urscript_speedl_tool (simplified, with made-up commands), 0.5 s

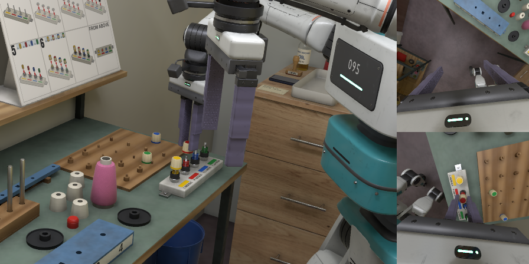R 40 593 1472, 0 100 0, -71 0 71, 24. L 72 354 908, 0 100 0, -23 0 97, 128. Camera 696, 4 36 93, 99 -11 0

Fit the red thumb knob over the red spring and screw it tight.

right: speedl(in_tool([0.003, 0.000, 0.012, 0.00, 0.00, -0.01]), a=5)
right: rq_move(255)
left: speedl(in_tool([0.000, 0.000, 0.000, 0.00, 0.00, 0.00]), a=5)
left: rq_move(0)
